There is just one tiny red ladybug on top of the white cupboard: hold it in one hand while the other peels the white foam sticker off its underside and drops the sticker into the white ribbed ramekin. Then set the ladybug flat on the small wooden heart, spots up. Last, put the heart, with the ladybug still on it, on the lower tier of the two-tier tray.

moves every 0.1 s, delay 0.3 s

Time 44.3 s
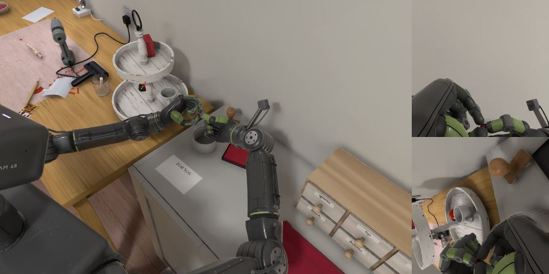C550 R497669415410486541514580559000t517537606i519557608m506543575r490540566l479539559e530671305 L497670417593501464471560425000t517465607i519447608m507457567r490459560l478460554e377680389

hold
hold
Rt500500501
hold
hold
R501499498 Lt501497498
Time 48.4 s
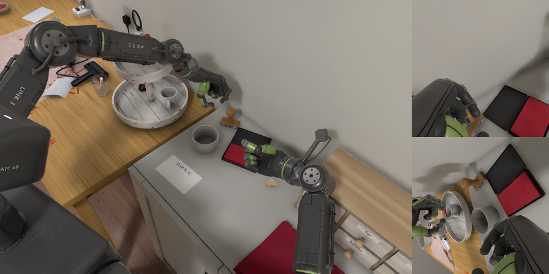C550 R524658379410486541514580559010t518529606i518565608m506543575r490540566l479539559e543667273 L509665424521591465415500448010t517471606i517435607m507457574r490460566l479461560e416596393

L492505499501502504500
L490507499501502507500
L489508500501502508500
L490507500501502507500
L492506501501502505500
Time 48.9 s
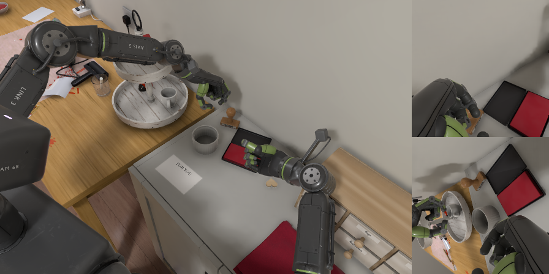C550 R524658379410486541514580559010t518529606i518565608m506543575r490540566l479539559e543667273 L507667423517592466414497449010t517471606i517435607m507457574r490460566l479461560e416595393

L495503500500501503500
hold
hold
hold
R503495497 L502499498502503498500
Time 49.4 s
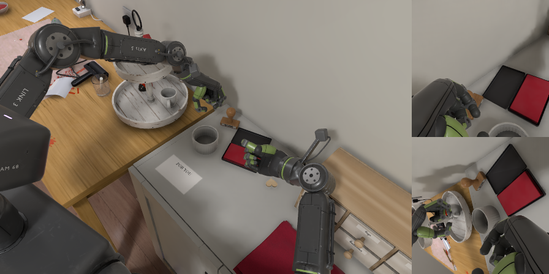C550 R524658379410486541514580559010t518529606i518565608m506543575r490540566l479539559e543667273 L503671423507594466413489451010t517471606i517435607m507457574r490460566l479461560e418597393

R508490494 L506500495505505495500
R514485490 L509502492507508492500
R518482487 L512502491509509490500
R520481486 L513502491511509490500
R519481487e506487496 L513501491512509490500
R520481486e506486496 L512501491513508491500
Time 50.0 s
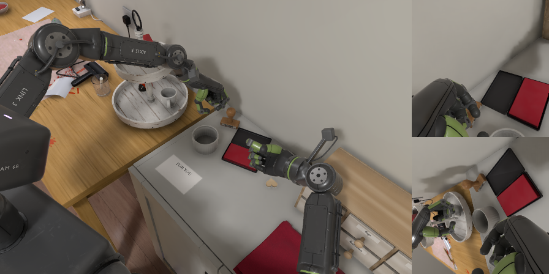C550 R528654376410485541514580559010t518529606i518565608m506543575r490540566l479539559e544665272 L506671422510595472410497458010t517471606i517435607m507457574r490460566l479461560e417597394

R520481486 L511501492514507491500
R520482486 L510501492515506491500
R520482487 L508500493515505492500
R521483486 L506500493516505494500
R521483486 L505501494516504495500
